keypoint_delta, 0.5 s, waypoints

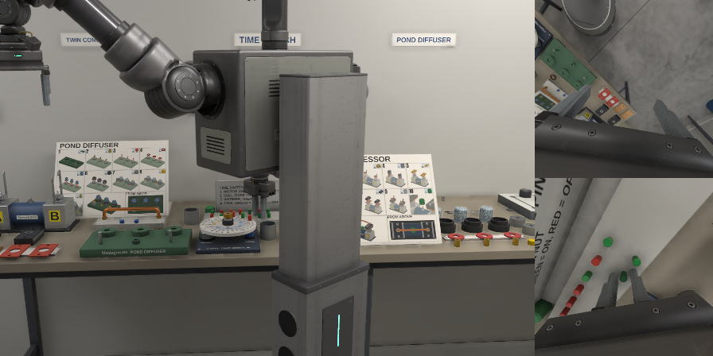R -29 552 1774, 1 100 0, 79 -1 -62, 23. L -584 107 1229, 0 100 0, -77 0 -64, 110. Base. Camera 587, 0 23 97, 100 0 0

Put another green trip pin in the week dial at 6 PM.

R500500500518500485482500514 L500501500 B500500500
